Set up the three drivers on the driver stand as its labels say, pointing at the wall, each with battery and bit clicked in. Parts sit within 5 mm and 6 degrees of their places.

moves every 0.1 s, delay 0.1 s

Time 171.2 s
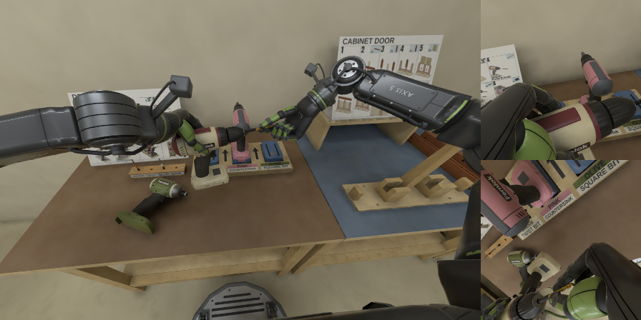C546 R513563346405512473510599511000t515539625i516554626m506544566r490542559l478541554e606539296 L473563336548585522526510404045t515486625i521425625m503427625r487431622l472429609e383537282

R499500497
R497500497 Lt503453483m502513496
R496500497
R496499497
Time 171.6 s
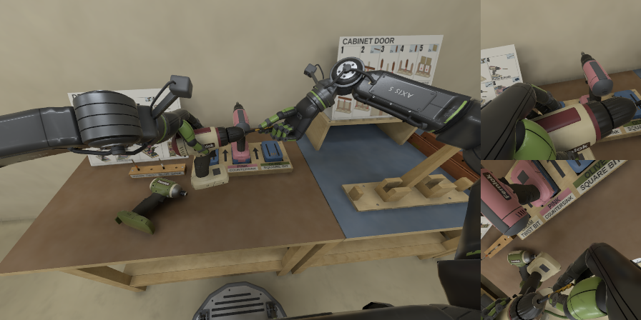C546 R513563345405512473510599511000t515539625i516554626m506544566r490542559l478541554e606539296 L473563336548585522526510404045t514486625i521425625m504427625r487430622l472429609e383537282

hold
hold
hold
R501499499
R503499499
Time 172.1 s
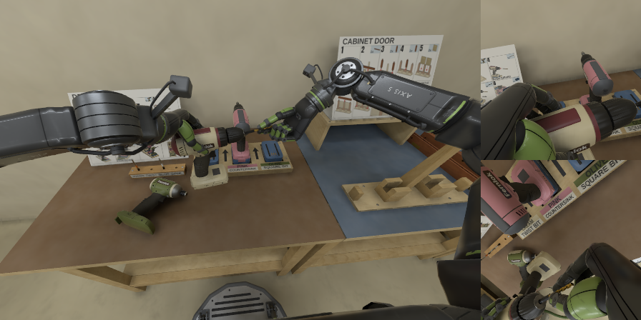C546 R512563345405512473510599511000t515539625i516554626m506544566r490542559l478541554e606539297 L473563336548585522526510404045t513486624i521425625m504427625r486430622l472428609e383537281

R503498499
Lt505453483
R500498499
R499499499500500499500
